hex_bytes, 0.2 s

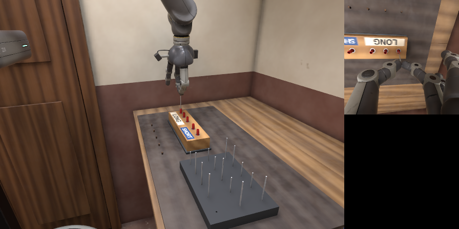R 26 231 798, -3 99 12, -25 -12 96, 0, tips 0 -12 176, 30 95 176, 0 10 178, -30 94 176. Camera 397, -1 40 92, 100 3 0

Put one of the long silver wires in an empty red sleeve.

7F67FE833800800800FF3800800800800800800800800800800800800
